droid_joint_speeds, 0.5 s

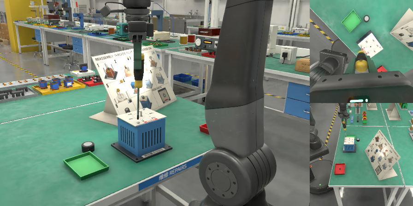R joints 30 9 82 0 89 -50, 354 -248 301, 0 0 -100, 33 -94 0, 31. Torso joints 347. Base. Camera 86 553 469, 25 -91 -32, -96 -26 1

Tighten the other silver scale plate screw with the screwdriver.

[0.00, 0.00, 0.03, 0.00, -0.04, -1.93, 0.81, 0.000, 0.000, 0.000, 0.000]
